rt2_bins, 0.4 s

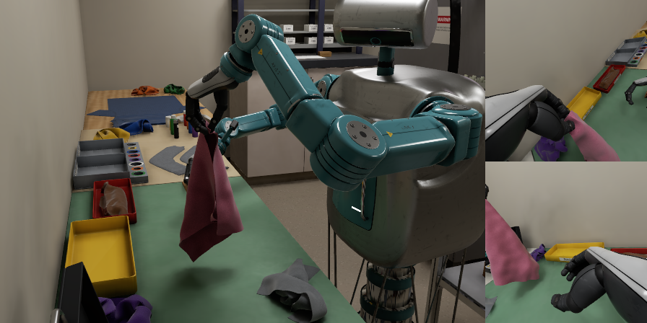R 454 -212 133, -7 82 -57, 100 8 0, 39, tips 15 20 124, 21 74 126, 4 74 126. L 502 38 356, -8 -23 -97, -93 36 -1, 0, tips 15 -43 122, 20 -55 125, 5 -52 124. Base. Camera 704 983 589, -27 -91 -31, -96 28 0

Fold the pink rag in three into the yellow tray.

0 128 128 128 128 128 128 150 128 128 128 128 128 128 128 128 128 127 127 129 129 126 86 255 128 128 128 128 128 128 128 128 128 128 128 128
